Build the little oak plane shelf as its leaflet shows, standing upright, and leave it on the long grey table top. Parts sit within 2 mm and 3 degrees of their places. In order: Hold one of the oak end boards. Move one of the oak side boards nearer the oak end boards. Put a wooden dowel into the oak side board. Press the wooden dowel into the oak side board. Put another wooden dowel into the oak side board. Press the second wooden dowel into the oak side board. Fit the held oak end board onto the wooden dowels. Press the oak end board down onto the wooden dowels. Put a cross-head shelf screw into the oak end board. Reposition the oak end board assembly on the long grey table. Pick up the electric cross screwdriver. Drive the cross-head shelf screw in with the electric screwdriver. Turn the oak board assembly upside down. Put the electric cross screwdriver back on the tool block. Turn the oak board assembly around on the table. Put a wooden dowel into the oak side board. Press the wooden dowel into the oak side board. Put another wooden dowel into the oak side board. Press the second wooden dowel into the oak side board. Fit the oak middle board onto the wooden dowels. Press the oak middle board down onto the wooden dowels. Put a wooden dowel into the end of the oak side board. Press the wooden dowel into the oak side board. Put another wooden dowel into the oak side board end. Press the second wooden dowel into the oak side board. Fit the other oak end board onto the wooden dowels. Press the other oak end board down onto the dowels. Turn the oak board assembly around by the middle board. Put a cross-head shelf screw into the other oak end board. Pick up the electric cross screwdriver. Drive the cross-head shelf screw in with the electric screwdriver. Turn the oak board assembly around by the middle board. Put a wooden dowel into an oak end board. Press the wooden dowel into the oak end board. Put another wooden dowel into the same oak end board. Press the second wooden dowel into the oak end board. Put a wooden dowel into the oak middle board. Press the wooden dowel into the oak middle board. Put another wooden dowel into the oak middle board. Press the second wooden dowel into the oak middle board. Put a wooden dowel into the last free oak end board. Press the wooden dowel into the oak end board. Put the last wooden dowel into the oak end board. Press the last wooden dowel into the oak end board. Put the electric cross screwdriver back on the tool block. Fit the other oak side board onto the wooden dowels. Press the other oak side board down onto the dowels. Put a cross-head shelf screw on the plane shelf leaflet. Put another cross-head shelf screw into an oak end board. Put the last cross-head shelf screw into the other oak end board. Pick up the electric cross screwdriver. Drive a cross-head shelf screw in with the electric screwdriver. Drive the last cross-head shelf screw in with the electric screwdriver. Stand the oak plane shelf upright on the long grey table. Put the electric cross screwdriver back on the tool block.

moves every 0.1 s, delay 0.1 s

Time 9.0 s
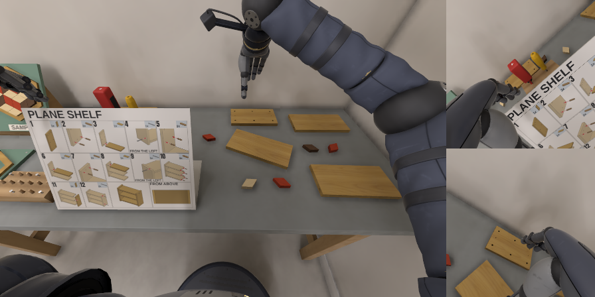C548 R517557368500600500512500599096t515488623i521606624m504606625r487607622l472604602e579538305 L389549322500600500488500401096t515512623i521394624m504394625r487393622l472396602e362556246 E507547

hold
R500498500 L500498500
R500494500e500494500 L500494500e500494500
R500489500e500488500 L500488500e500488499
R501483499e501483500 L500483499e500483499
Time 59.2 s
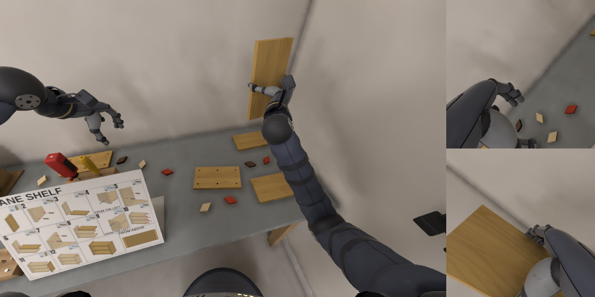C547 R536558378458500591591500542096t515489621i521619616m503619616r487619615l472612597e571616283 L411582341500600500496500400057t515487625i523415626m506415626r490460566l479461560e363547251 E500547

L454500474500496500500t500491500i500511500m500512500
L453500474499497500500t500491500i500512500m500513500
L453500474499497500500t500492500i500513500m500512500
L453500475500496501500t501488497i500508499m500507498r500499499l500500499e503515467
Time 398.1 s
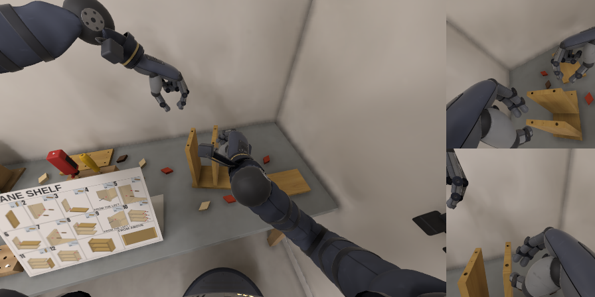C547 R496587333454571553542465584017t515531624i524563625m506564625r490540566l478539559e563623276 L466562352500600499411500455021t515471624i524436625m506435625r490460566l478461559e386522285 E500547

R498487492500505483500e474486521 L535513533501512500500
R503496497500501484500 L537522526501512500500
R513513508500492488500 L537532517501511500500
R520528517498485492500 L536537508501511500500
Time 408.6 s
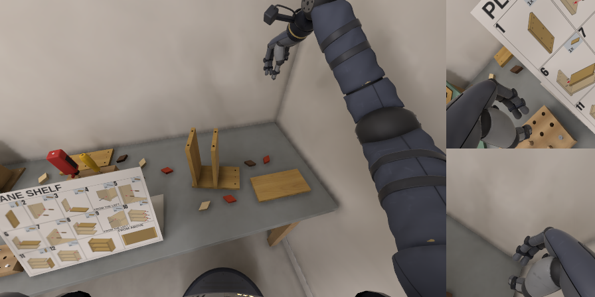C547 R542556390500600500476500597021t515529625i524564625m506565626r490540566l478539560e583553312 L322638272500600500506500400015t515468625i524438625m506438625r490460566l479461560e372569195 E500547

L502525471500491500500
L502514484500495500500
R500500500 L501505495
hold
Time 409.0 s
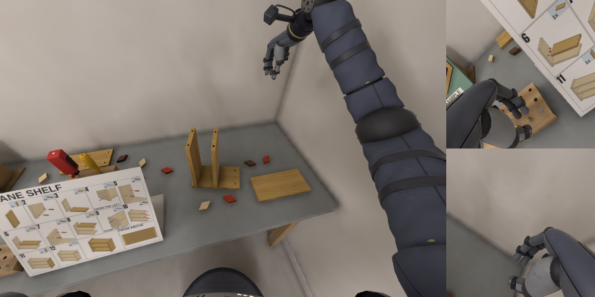C547 R542556390500600500476500597021t515529625i524564625m506565626r490540566l478539560e583553312 L323647262500600500517500401015t515468625i524438625m506438625r490460566l479461560e378573188 E500547

hold
L496507504
L494514507
L496516506
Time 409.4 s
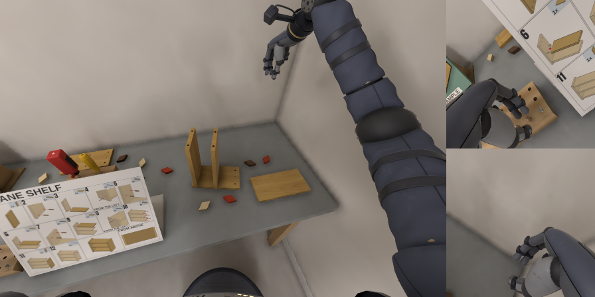C547 R542556390500600500476500597021t515529625i524564625m506565626r490540566l478539560e583553312 L321649263500600500517500401015t515468625i524438625m506438625r490460566l479461560e378573189 E500547

L498514503
L499508501
hold
hold
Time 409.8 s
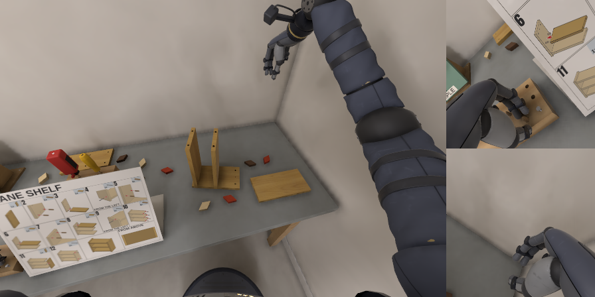C547 R542556390500600500476500597021t515529625i524564625m506565626r490540566l478539560e584553312 L321654264500600500517500401015t515468625i524438625m506438625r490460566l479461560e377577192 E500547

hold
Lt500494499i500503500m500504500
Lt500494500i500504500m500505500
Lt500495500m500505500
Lt500496500i500504500m500505500
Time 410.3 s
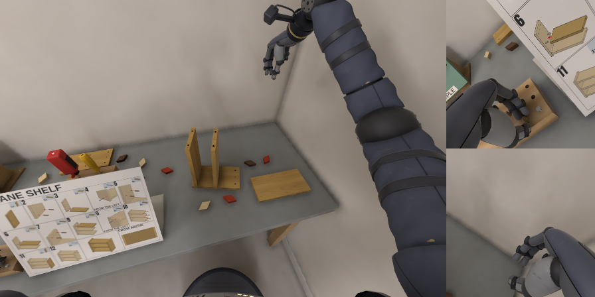C547 R542556390500600500476500597021t515529625i524564625m506565626r490540566l478539560e584553312 L321654264500600500517500401008t515464624i524441625m506441625r490460566l479461560e377577192 E500547

Lt500495500i500504500m500505500
Lt500495500i500504500m500505500
Lt500496500i500505500m500504500
Lt500496498i500500499m500500499r500500499l500500499
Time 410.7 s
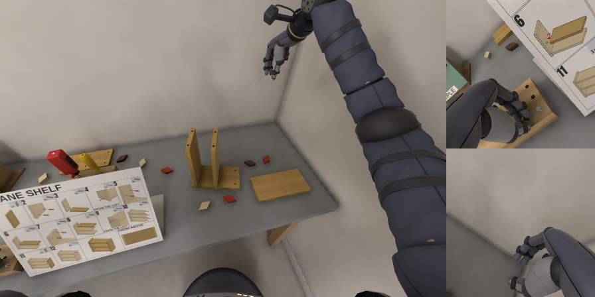C547 R542556390500600500476500597021t515529625i524564625m506565626r490540566l478539560e583553312 L321654264500600500517500401001t515461625i524445625m506447626r490460566l479461560e377577192 E500547

Li499500499r500499498
Ll501500498
hold
hold
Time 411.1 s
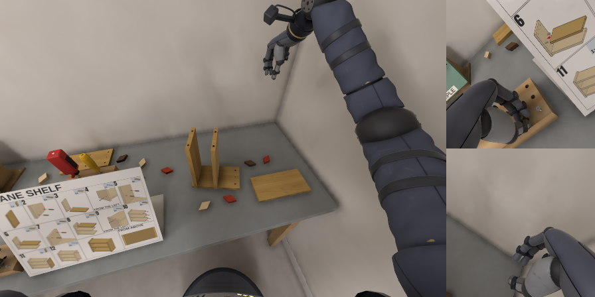C547 R542556390500600500476500597021t515529625i524564625m506565626r490540566l478539560e583553312 L321654264500600500517500401000t515460624i524444625m506447625r490459565l479461559e377577192 E500547

hold
hold
hold
hold
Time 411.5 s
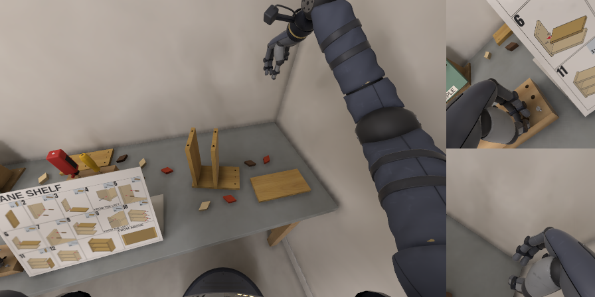C547 R542556390500600500476500597021t515529625i524564625m506565626r490540566l478539560e583553312 L321654264500600500517500401000t515460624i524444625m506447625r491459564l479461558e377577192 E500547

hold
hold
hold
hold
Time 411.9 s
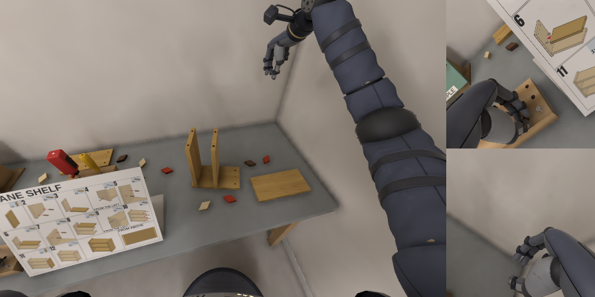C547 R542556390500600500476500597021t515529625i524564625m506565626r490540566l478539560e583553312 L321654264500600500517500401000t515460624i524444625m506447625r491459564l479461558e377577192 E500547

hold
hold
hold
hold
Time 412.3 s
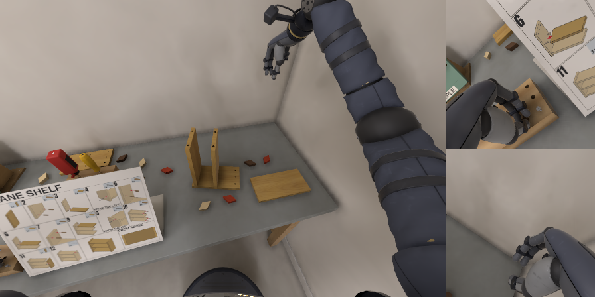C547 R542556390500600500476500597021t515529625i524564625m506565626r490540566l478539560e583553312 L321654264500600500517500401000t515460624i524444625m506447625r491459564l479461558e377577192 E500547

hold
hold
hold
hold
